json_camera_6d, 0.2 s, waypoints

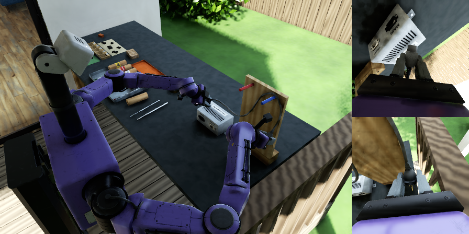R 356 82 1089, 68 11 73, 58 52 -62, 33. L 166 -76 1437, 56 31 76, 14 -95 29, 28. Base. Camera 1053, -4 -75 -66
{"right": {"position": [0.356, 0.082, 1.089], "rotation": [0.448, -0.848, -0.283, 0.585, 0.517, -0.625], "gripper": 0.033}, "left": {"position": [0.166, -0.076, 1.437], "rotation": [-0.815, 0.058, 0.576, 0.137, -0.947, 0.289], "gripper": 0.028}, "base": [0.000, 0.000, 0.000]}

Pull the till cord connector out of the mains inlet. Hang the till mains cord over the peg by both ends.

{"right": {"position": [0.373, 0.104, 1.123], "rotation": [0.448, -0.845, -0.293, 0.578, 0.524, -0.625], "gripper": 0.000}, "left": {"position": [0.181, -0.061, 1.426], "rotation": [-0.802, 0.076, 0.592, 0.141, -0.940, 0.311], "gripper": 0.018}, "base": [0.000, 0.000, 0.000]}
